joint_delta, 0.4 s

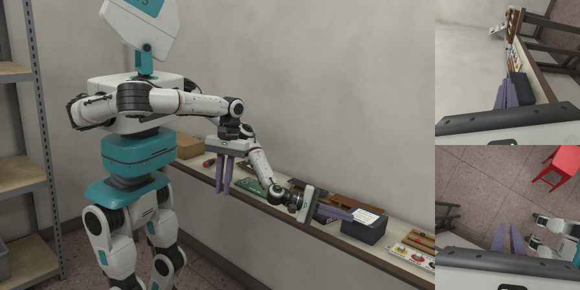R joints 110 14 -107 90 -75 87 -28, 461 -64 1008, 4 -16 -99, -98 -17 -1, 14. L joints 60 14 -91 46 -24 -53 41, 787 238 888, 94 30 -15, -6 -30 -95, 0. Torso joints 390. Base. Camera 992 -903 1518, -52 78 -34, 82 56 4

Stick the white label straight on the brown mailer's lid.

R499495500493503506497500 L537573511636544482431499 B500500500
